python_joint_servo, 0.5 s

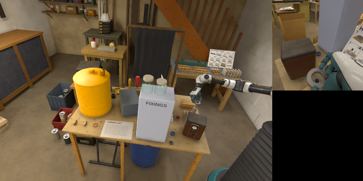R joints 18 64 73 106 -80 -22, 430 -490 209, -15 53 -84, 96 29 2, 28, tips 16 18 107, 17 77 108, 7 45 62, -10 43 56, -22 42 51. Torso joints 408. Base. Camera 1184 426 1038, -17 -80 -57, -98 17 5
arm.servo_j([0.315, 1.124, 1.268, 1.846, -1.403, -0.378])
arm.gripper.move(0.028)
arm.move_thumb(0.016, 0.018, 0.107)
arm.move_index(0.017, 0.077, 0.108)
arm.move_middle(0.007, 0.045, 0.062)
arm.move_ring(-0.010, 0.043, 0.056)
arm.move_little(-0.022, 0.042, 0.051)
torso.move(0.408)
base.move(0.000, 0.000, 0.000)

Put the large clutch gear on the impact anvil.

arm.servo_j([0.297, 1.091, 1.204, 1.869, -1.378, -0.473])
arm.gripper.move(0.013)
arm.move_thumb(0.017, 0.026, 0.105)
arm.move_index(0.018, 0.067, 0.105)
arm.move_ring(-0.011, 0.043, 0.055)
arm.move_little(-0.021, 0.041, 0.051)
